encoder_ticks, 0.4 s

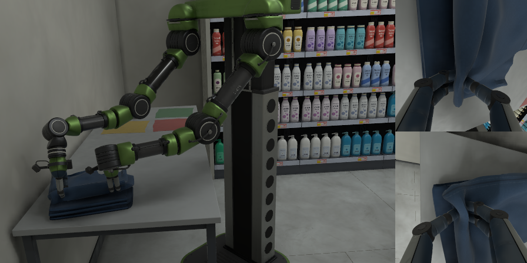R joints -2 45 48 28 -77 115, 743 -167 879, -3 -15 -99, -43 -89 15, 3, tips 0 -9 142, 12 11 145, -12 11 145. L joints -17 37 53 64 -100 88, 576 -87 879, -24 -35 -90, -39 -82 42, 3, tips 0 10 142, 12 -10 145, -12 -10 145. Torso joints 628. Base. Camera 1144 1026 1452, -64 -71 -30, -73 68 -4
2024,2562,2593,2361,1173,3352,3,0,-9,142,12,11,145,-12,11,145,1860,2469,2647,2781,905,3048,3,0,10,142,12,-10,145,-12,-10,145,628,0,0,2048

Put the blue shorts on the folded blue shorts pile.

2014,2579,2565,2360,1187,3356,0,0,12,131,12,-6,137,-12,-6,136,1871,2473,2642,2780,895,3043,0,0,-11,131,12,7,137,-12,6,137,628,0,0,2048
